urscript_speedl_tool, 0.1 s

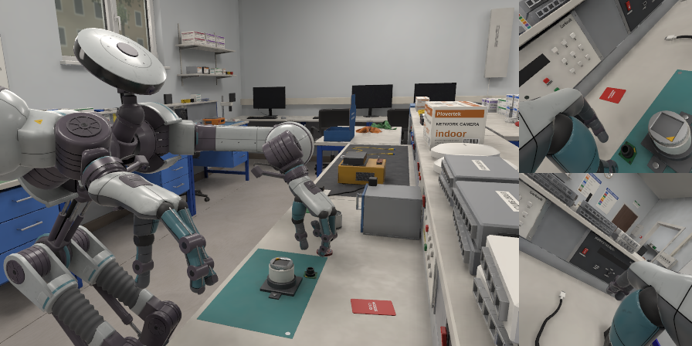R -134 265 506, 21 95 -24, 77 -31 -56, 119, tips 21 -14 152, 30 130 154, 6 130 154. L 123 390 885, -1 100 0, -73 -1 69, 18, tips 21 -31 153, 23 -84 155, 8 -54 93. Base. Camera 458, -1 22 97, 100 2 0

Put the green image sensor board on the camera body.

speedl(in_tool([0.000, 0.000, 0.000, 0.00, 0.00, 0.00]), a=5) # right
rq_move(0) # right
set_thumb([0.000, 0.000, 0.000]) # right
set_index([0.000, 0.000, 0.000]) # right
set_middle([0.000, 0.000, 0.000]) # right
speedl(in_tool([0.000, 0.000, 0.000, 0.00, 0.00, 0.00]), a=5) # left
rq_move(217) # left
set_thumb([0.000, 0.000, 0.000]) # left
set_index([0.000, 0.000, 0.000]) # left
set_middle([0.000, 0.000, 0.000]) # left
set_base([0.000, 0.000, 0.00])
